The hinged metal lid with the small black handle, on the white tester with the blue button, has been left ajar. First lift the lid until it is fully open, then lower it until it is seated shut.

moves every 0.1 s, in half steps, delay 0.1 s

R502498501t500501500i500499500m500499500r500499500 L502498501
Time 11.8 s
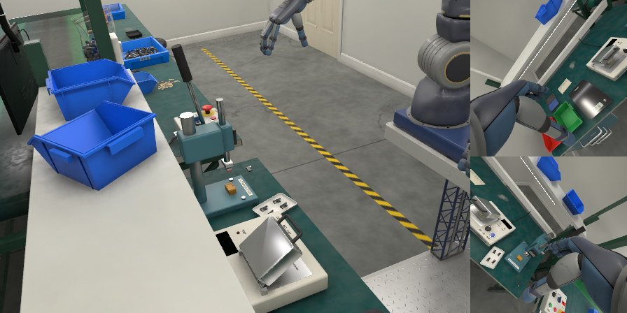C532 R526580496500600500407500465081t513490603i518589604m503590605r489590602e625507497 L580579362500600500593500536081t513510603i518411604m503411605r489410602e650507430

R502502492t500512501i500488501m500488500r500488500
R500508479t500511501i500486501
R498518462502500501500t500514500i500487500m500488500r500489500
R497528445t500512500i500489500m500488500r500489500
R494538432501500502500t500506500i500495500m500489500r500489500
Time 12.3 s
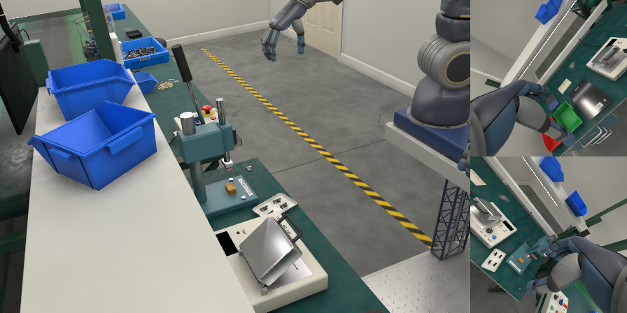C532 R525583490500600501407500464059t513504604i518574605m503576605r490577602e624507497 L580579362500600500593500536081t513510603i518411604m503411605r489410602e650507430

R493546421t500506500i500495500m500495500r500495500
R494552417501500504500t500502500i500499500m500500499r500496500
R496556418498500506500t500510499i500495499m500499499
R495556420498500508500t500501500i500499500m500499500
R497556420498500508500t501509499i500494500m500496500
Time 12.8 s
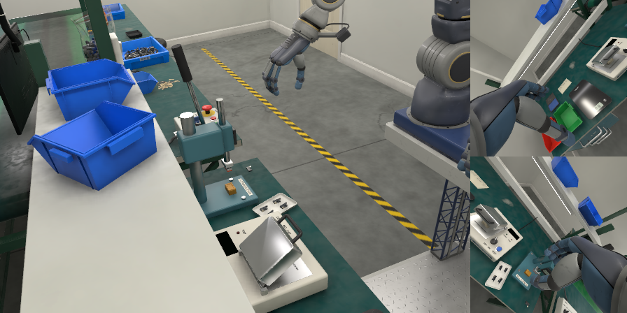C532 R523597468497600501407497465041t513514604i518566605m503569605r490567602e616507494 L580579362500600500593500536081t513510603i518411604m503411605r489410602e650507430

R500552425497500510500t500498500i500501500m500498500
R501546436497500510500i500501500m500499500
R502542440495500509500
R501548436495500511500
R503556428494500513500
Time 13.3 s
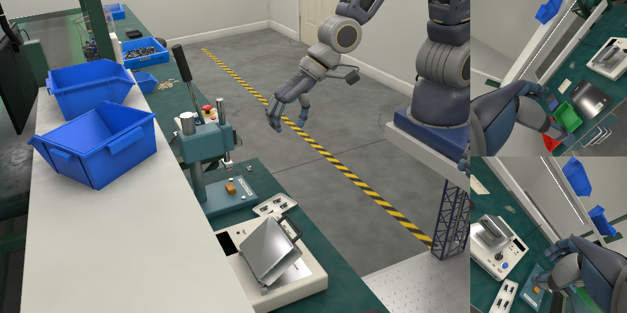C532 R522611449488599498407489465041t513513604i518566605m503566605r490567602e606510484 L580579361500600500593500536081t513510603i518411604m503411605r489410602e650507430

R504558424494500515500
R507558423493500517500
R507558421491500518500
R509558422491500518500e463548415
R510552426491500518500
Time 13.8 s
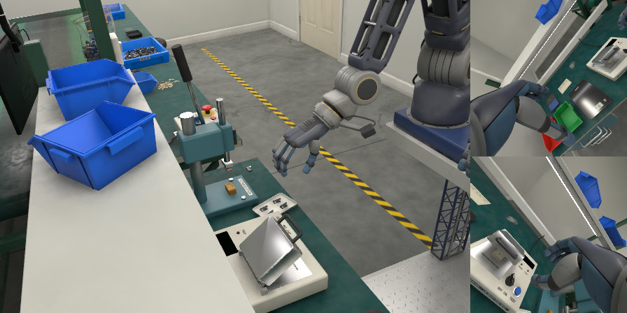C532 R522627428474596492410473466041t513512604i518567605m503566605r490567602e594518466 L580579362500600500593500536081t513510603i518411604m503411605r489410602e650507430

R510544434491498518500
R508534448491498516500
R509524461494500513500
R507514475495500509500
R503506488
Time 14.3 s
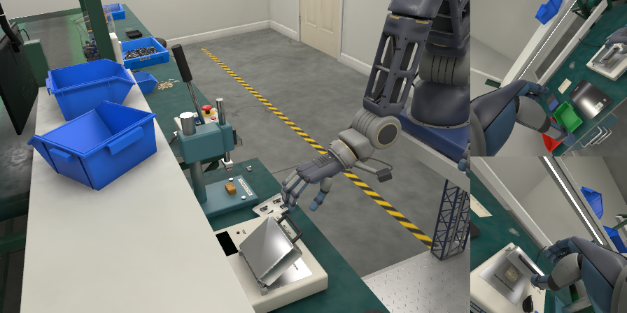C532 R524637413461591486415458468041t513512604i518567605m503566605r490567602e588530448 L580579361500600500593500536081t513510603i518411604m503411605r489410602e650507430

hold
hold
R502498501
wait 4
R503496503
hold
R501496502
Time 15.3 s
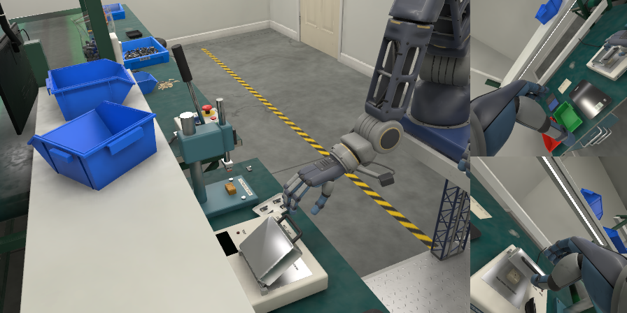C532 R524637412460590485415457468041t513512604i518567605m503566605r490567602e588531447 L580579361500600500593500536081t513510603i518411604m503411605r489410602e650507430

hold
hold
R494514498t500505500i500495500m500496500r500495500
R489532495
R485540494i500495500m500496500r500495500
R483540495t500504500i500495500m500496500r500494500
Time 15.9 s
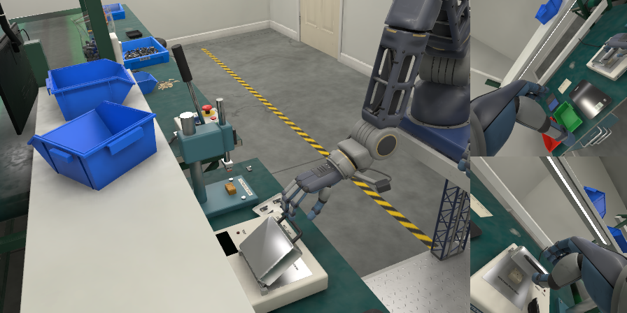C532 R522642411460590485415457468034t513516604i518562605m503563605r490563602e586534445 L580579361500600500593500536081t513510603i518411604m503411605r489410602e650507430

R487530496i500495500m500496500r500494500
R492518498t500503500i500495500m500496500r500494500
R498508499t500503500i500495500m500496500r500494500
Rt500503500i500495500m500496500r500494500
Rt500503500i500495500m500496500r500494500
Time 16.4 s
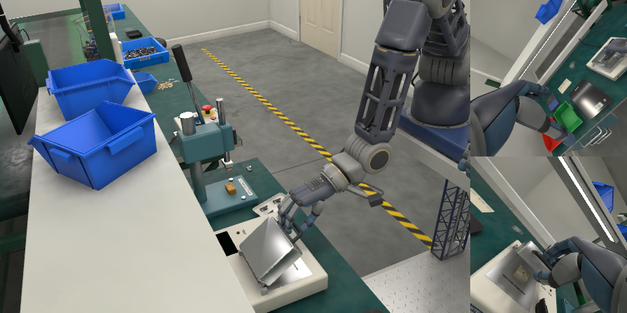C532 R519648410460590485415457468023t513520604i518555605m503557605r490554602e581540441 L580579361500600500593500536081t513510603i518411604m503411605r489410602e650507430

Rt500503500i500495500m500496500r500494500
Rt500504500i500495500m500496500r500494500
Rt500504500i500495500m500496500r500494500
Rt500504500i500495500m500496500r500499499
Rt500504500i500495500m500496500
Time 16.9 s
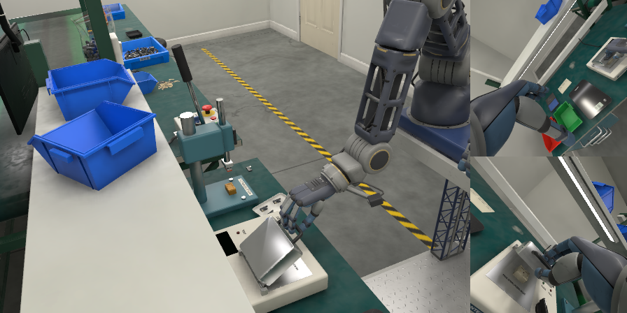C532 R519648410460590485415457468012t513525604i518548605m504551605r489546603e581540441 L580579361500600500593500536081t513510603i518411604m503411605r489410602e650507430

Rt500504500i500495500m500496500
Rt500504500m500496500
Rt499504500i500499499m500495500
Rt499504500m500495500
R500496500t500503499i500496499m500500499
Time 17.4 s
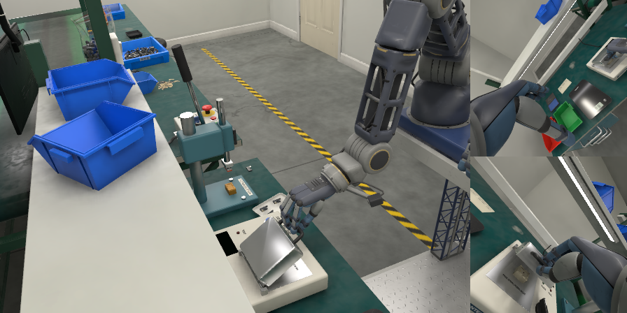C532 R519648410460590485415457468002t513530605i518544606m503545605r489547602e581540441 L580579361500600500593500536081t513510603i518411604m503411605r489410602e650507430

R496490499501500498500t501509497i499492498m500499499r500499500
R488484497501500496500t502516493i499487495m500498498r500498499
R479476492502500492500t503519492i499487494m500496498
R470468490506500487500t502519492i498487494m500496498
R459462484507498483500
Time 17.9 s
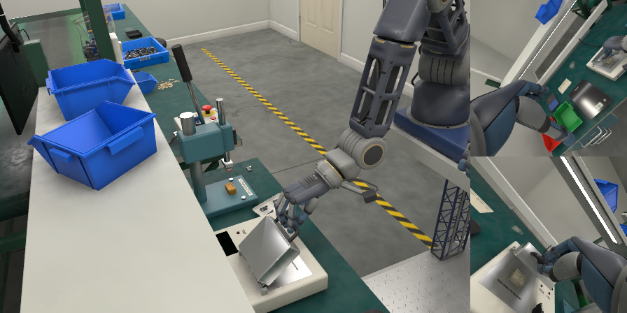C532 R516645409464592487413462468000t513533604i522541605m503542604r489546601e582538443 L580579361500600500593500536081t513510603i518411604m503411605r489410602e650507430

R450460480507500483500t502518493i495488495
R443466480507500481500t503517493i497486494
R441470480507500481500
R439478479507500481500
R439486479507500481500
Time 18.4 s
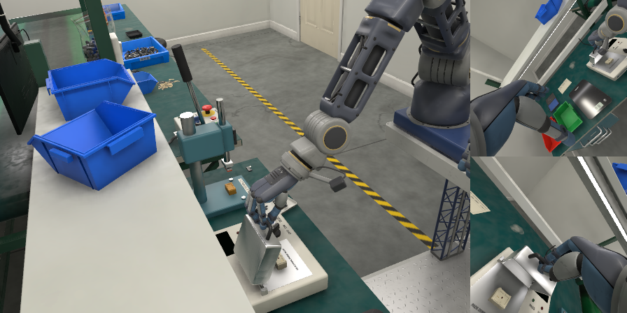C532 R502638403481598493408480465000t512534603i517542605m503541603r489545601e582536445 L580579361500600500593500536081t513510603i518411604m503411605r489410602e650507430

R443492480507500483500
R449496482506500487500
R459498484503500488500
R466500488503500490500
R475500493502500492500m500500501
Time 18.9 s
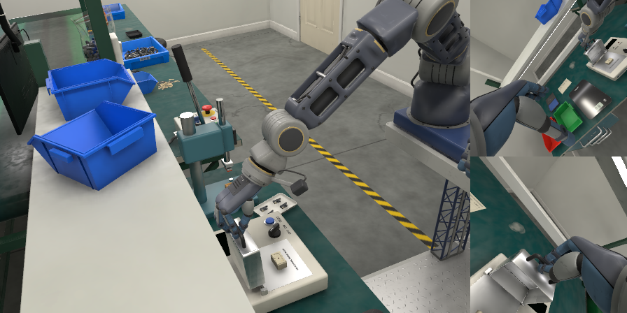C532 R489638398496600498406496465000t513534604i517542605m503541603r489545601e578548437 L580579361500600500593500536081t513510603i518411604m503411605r489410602e650507430

R483498495
R492496498501500498500m500498499
hold
Ri499489495
hold
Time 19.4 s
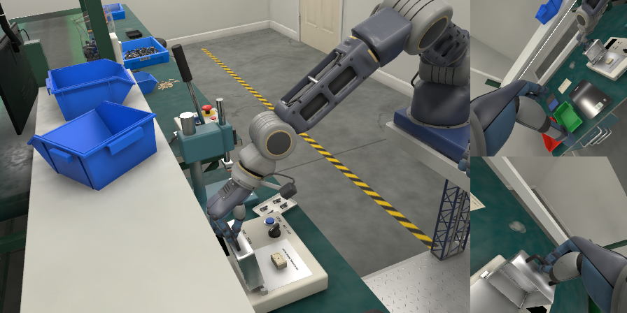C532 R486639397499600500406499465000t512532604i517540605m503540603r489545601e576552435 L580579361500600500593500536081t513510603i518411604m503411605r489410602e650507430

R499494502
R510490503499498504500
R521488508496498507500
R540484513494500513500
R555484519493500517500
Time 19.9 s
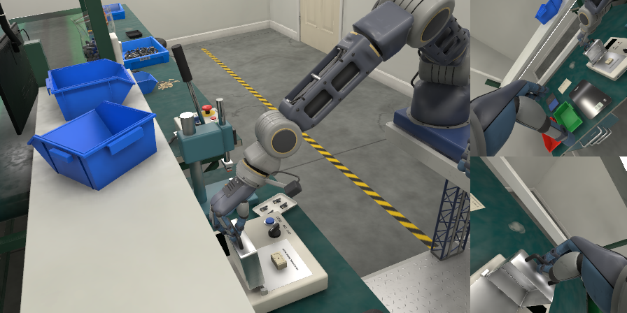C532 R488638398495600498407495465000t514532604i522539605m503539602r489545601e577550436 L580579361500600500593500536081t513510603i518411604m503411605r489410602e650507430

R568490525493500519500
R577498530492500523500
R583510531491498525500
R581518531491498525500t503520492
R576530527492500523500
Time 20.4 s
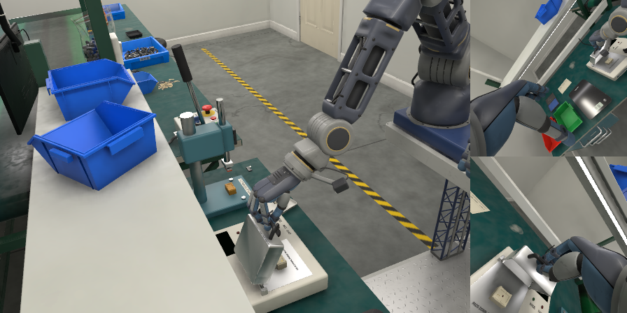C532 R506639405475596491410474466000t514532604i522539605m503539602r489545601e581536446 L580579361500600500593500536081t513510603i518411604m503411605r489410602e650507430

R572538526491500525500
R566550523491498525500i494488495
R561558521490498522500
R553560519492498521500
R541560516493498519500m501497498
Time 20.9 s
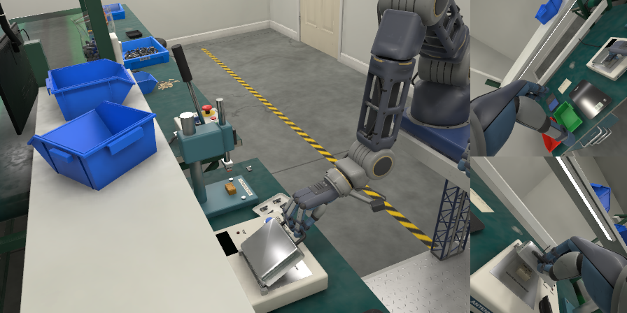C532 R522652411455587482418451470000t514534604i519542606m503541603r489546601e578543441 L580579361500600500593500536081t513510603i518411604m503411605r489410602e650507430

R532556513493500517500
R525550509496500513500
R519542507497500512500t503516493
R515534506497500510500
R513526506498500506500
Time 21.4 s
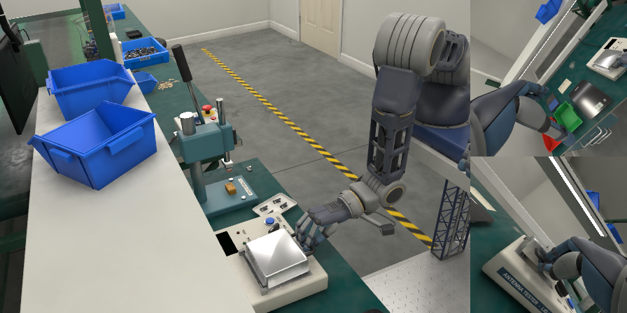C532 R526665413443579478426438472000t514535604i519543606m504542604r489546601e574562430 L580579361500600500593500536081t513510603i518411604m503411605r489410602e650507430

R511520505499500504500
R511514505
Rt503513494m500495497r501498499
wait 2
R507512504t501506498i498491497m500497499r500499500
Rt500499500i500499500m501500500r499500500
Rt500497500i500502500m500503500r499503500
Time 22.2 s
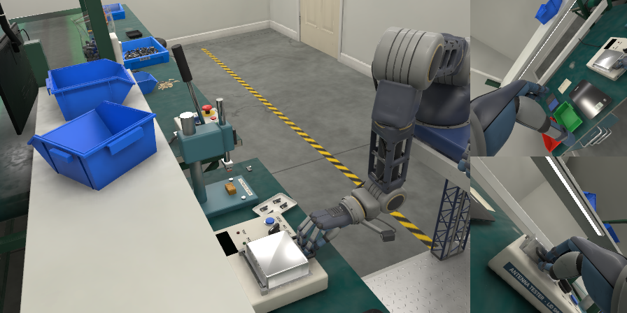C532 R526667413440576476428435474000t514537603i519545606m504541603r490546601e573568428 L580579361500600500593500536081t513510603i518411604m503411605r489410602e650507430

Rt500495500i500503500m500505500r500504500
Rt499492501i499504498m500509501r500505500
Rt499493501i498504497m500510501r500508500
R503506503t499494501i499507496m500507501
Rt499492502i499505499m500503501r500502501
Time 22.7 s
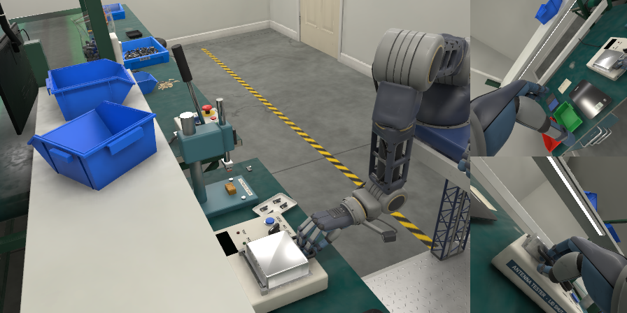C532 R527668413441577477428436473005t514533603i519551606m504550604r489553601e574569427 L580579361500600500593500536081t513510603i518411604m503411605r489410602e650507430

Rt499490502i499500500r500498501
Rt498489502i499497501
R503498503502500499500t498488503
R507486506503500497500t498487503
R512474508504500495500t499488503
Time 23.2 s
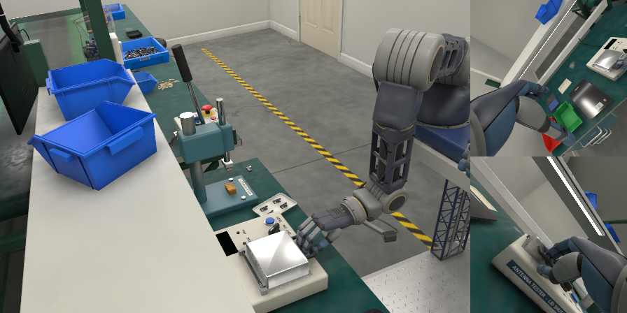C532 R528668413441577477428436473011t513530603i517554605m504553605r489554602e574568427 L580579361500600500593500536081t513510603i518411604m503411605r489410602e650507430

R520462510t500493501
R526448511502500494500t501503499
R530432512505500491500t501506499
R528420512506500487500
R524414511507500483500
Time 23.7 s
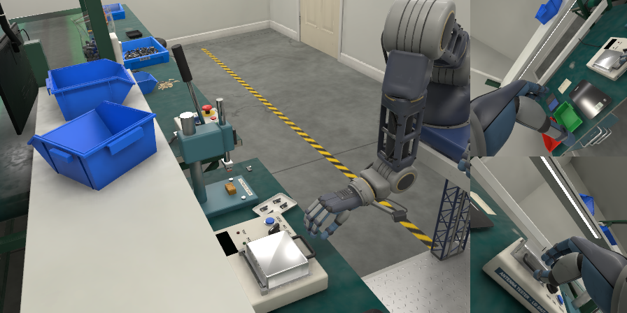C532 R533656415445581479425441471019t513522605i517553605m504554606r489554603e579553432 L580579361500600500593500536081t513510603i518411604m503411605r489410602e650507430

R516418509507502481500
R511432505507502481500
R508456502506500487500
R504480501
hold
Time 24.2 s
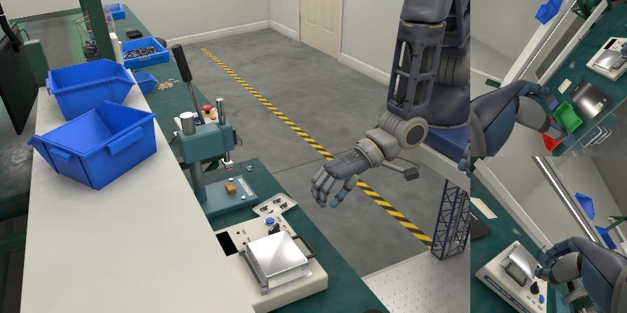C532 R538638417458589484416455468016t513525605i517553605m504554606r489554602e590529448 L580579361500600500593500536081t513510603i518411604m503411605r489410602e650507430

hold
hold
hold
hold
hold
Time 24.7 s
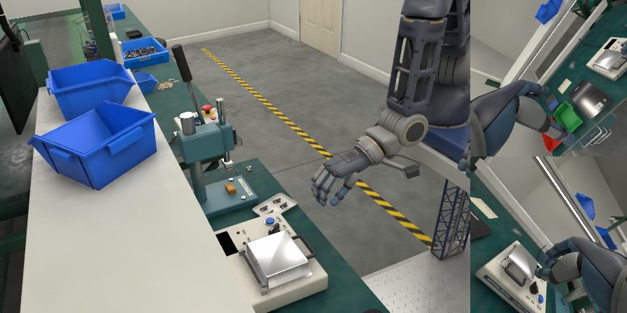C532 R538637417458590485416455468016t513525605i517553605m504554606r489554602e591528448 L580579361500600500593500536081t513510603i518411604m503411605r489410602e650507430

hold
hold
hold
hold
hold
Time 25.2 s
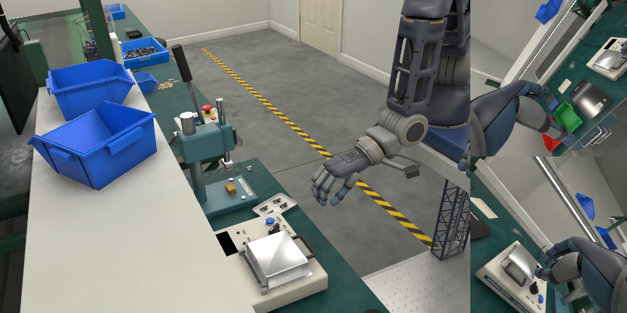C532 R538637417458589484416455468016t513525605i517553605m504554606r489554602e591528448 L580579361500600500593500536081t513510603i518411604m503411605r489410602e650507430

done
